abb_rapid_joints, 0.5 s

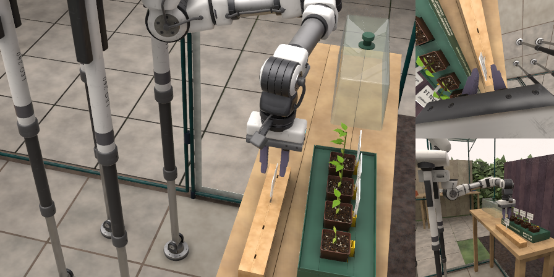R joints -22 102 86 112 78 90 -9, 616 -259 130, 1 0 -100, -99 -16 -1, 28. Torso joints 634. Base. Camera 891 -1147 958, -33 70 -63, 90 43 0
MoveAbsJ [-22.3,101.6,85.8,111.8,78.2,89.5,-8.9], vmax, fine, tool0;
g_MoveTo 27.8;
Set_torso [633.6];
Set_base [0.0,0.0,0.0];

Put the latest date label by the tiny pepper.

MoveAbsJ [-22.1,100.1,88.3,112.5,80.5,87.8,-9.1], vmax, fine, tool0;
g_MoveTo 0.0;
Set_base [-0.1,-0.2,0.0];
